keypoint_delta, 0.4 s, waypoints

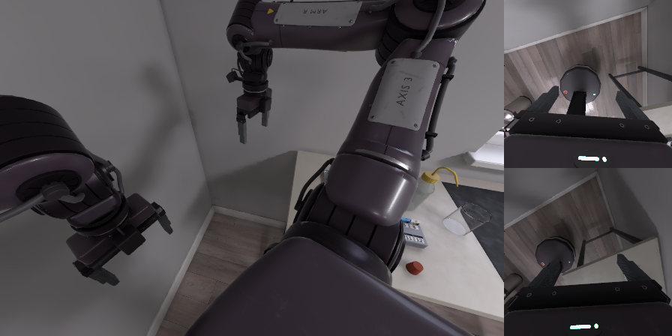R 9 324 504, 0 100 0, 58 0 82, 110. L -222 380 148, 0 100 0, 57 0 82, 110. Base. Camera 1467, 0 70 72, 100 0 0

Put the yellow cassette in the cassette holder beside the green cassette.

R500500500500500500500500500 L500500500500500500500500500 B500480598
